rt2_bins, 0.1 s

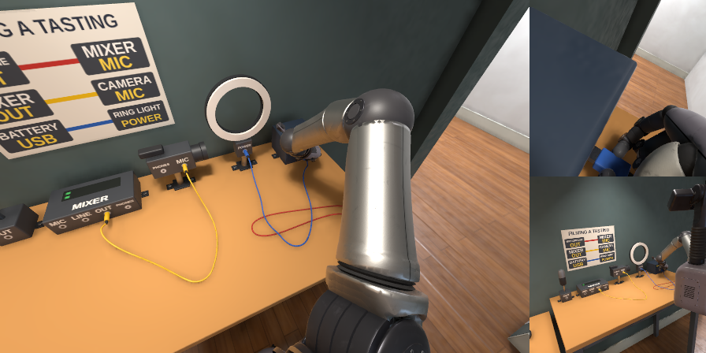R 479 -547 30, 38 -15 -91, -37 -93 0, 6, tips 15 25 91, 16 50 92, 6 38 53, -9 37 47. Base. Head -40 46. Camera 111 -54 550, 54 -45 -72, -64 -77 0

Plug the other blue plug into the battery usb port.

0 128 128 128 128 128 128 255 128 128 128 128 128 128 128 128 128 128 128 128 128 128 128 128 128
